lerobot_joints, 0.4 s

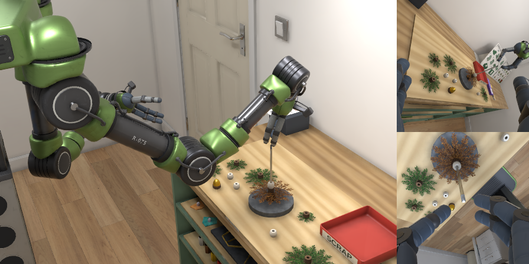R joints -3 42 82 33 -102 157, 656 -108 246, -26 12 -96, -69 -71 10, 30, tips 0 -24 146, 12 22 147, -12 22 147. L joints 49 -12 113 113 -102 67, 448 288 222, 81 -54 -22, -19 -61 77, 126, tips 0 75 145, 12 -74 147, -12 -74 147. Torso joints 621. Base. Camera -57 -1266 1005, 34 81 -48, 91 -41 -6
{"right_j1.pos": -3.5, "right_j2.pos": 41.5, "right_j3.pos": 82.5, "right_j4.pos": 33.1, "right_j5.pos": -102.1, "right_j6.pos": 157.4, "right_grip.pos": 23, "right_thumb_x.pos": 0.0, "right_thumb_y.pos": -24.3, "right_thumb_z.pos": 146.0, "right_index_x.pos": 11.5, "right_index_y.pos": 22.4, "right_index_z.pos": 146.5, "right_middle_x.pos": -11.5, "right_middle_y.pos": 22.4, "right_middle_z.pos": 146.6, "left_j1.pos": 49.4, "left_j2.pos": -12.0, "left_j3.pos": 113.1, "left_j4.pos": 112.7, "left_j5.pos": -102.3, "left_j6.pos": 67.4, "left_grip.pos": 100, "left_thumb_x.pos": 0.0, "left_thumb_y.pos": 75.2, "left_thumb_z.pos": 145.4, "left_index_x.pos": 11.5, "left_index_y.pos": -74.1, "left_index_z.pos": 146.5, "left_middle_x.pos": -11.5, "left_middle_y.pos": -74.1, "left_middle_z.pos": 146.5, "t1.pos": 621.5, "forward.pos": 0.0, "left.pos": 0.0, "turn_left.pos": 0.0}

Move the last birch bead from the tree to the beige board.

{"right_j1.pos": -3.5, "right_j2.pos": 36.2, "right_j3.pos": 76.8, "right_j4.pos": 32.1, "right_j5.pos": -92.8, "right_j6.pos": 151.2, "right_grip.pos": 24, "right_thumb_x.pos": 0.0, "right_thumb_y.pos": -24.4, "right_thumb_z.pos": 146.0, "right_index_x.pos": 11.5, "right_index_y.pos": 22.3, "right_index_z.pos": 146.7, "right_middle_x.pos": -11.5, "right_middle_y.pos": 22.3, "right_middle_z.pos": 146.7, "left_j1.pos": 49.4, "left_j2.pos": -12.0, "left_j3.pos": 113.1, "left_j4.pos": 112.7, "left_j5.pos": -102.3, "left_j6.pos": 67.4, "left_grip.pos": 100, "left_thumb_x.pos": 0.0, "left_thumb_y.pos": 75.2, "left_thumb_z.pos": 145.4, "left_index_x.pos": 11.5, "left_index_y.pos": -74.1, "left_index_z.pos": 146.5, "left_middle_x.pos": -11.5, "left_middle_y.pos": -74.1, "left_middle_z.pos": 146.5, "t1.pos": 621.5, "forward.pos": 0.1, "left.pos": 0.0, "turn_left.pos": 0.0}
